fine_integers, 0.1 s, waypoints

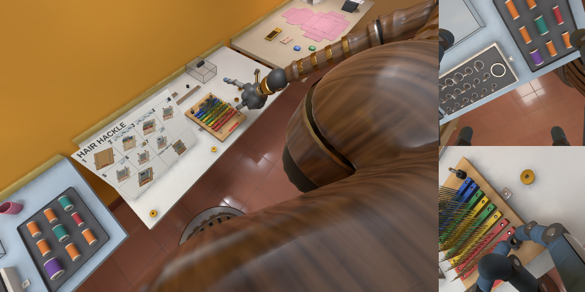R 536 -484 97, 51 9 -86, -84 -19 -51, 103, tips 0 -148 155, 18 2 180, 0 -26 114, -17 0 180. L 412 620 337, 0 0 -100, 50 -87 0, 195, tips 0 110 179, 110 0 179, 0 -110 179, -110 0 179. Base. Camera 86 -37 766, 40 -27 -88, -56 -83 0
53613,-48370,9735,-20980,16854,-4885,10276,0,-14828,15456,1811,169,17964,3,-2592,11351,-1665,48,17956,41220,62007,33707,30321,8105,19,19540,0,10974,17883,10976,-2,17882,0,-10981,17880,-10982,0,17879,0,0,0

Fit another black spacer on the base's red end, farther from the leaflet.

52347,-47029,8735,-21302,16434,-4602,10143,0,-14997,15248,1181,176,17647,3,-2597,11326,-1045,44,17639,41326,62118,33622,30395,7983,-60,19540,0,10974,17883,10976,-2,17882,0,-10981,17880,-10982,0,17880,20,27,-4
